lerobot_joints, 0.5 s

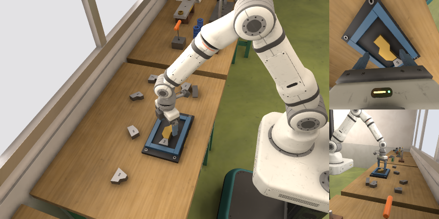R joints -7 29 114 1 36 -45, 536 61 886, 0 1 -100, -78 63 1, 89. Torso joints 485. Camera 286 664 1720, 26 -61 -75, -94 -32 -7
{"j1.pos": -7.0, "j2.pos": 29.3, "j3.pos": 114.3, "j4.pos": 1.1, "j5.pos": 36.2, "j6.pos": -44.8, "grip.pos": 80, "t1.pos": 484.6}

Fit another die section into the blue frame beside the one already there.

{"j1.pos": -1.0, "j2.pos": 28.9, "j3.pos": 115.1, "j4.pos": 1.4, "j5.pos": 35.7, "j6.pos": -11.0, "grip.pos": 80, "t1.pos": 484.6}
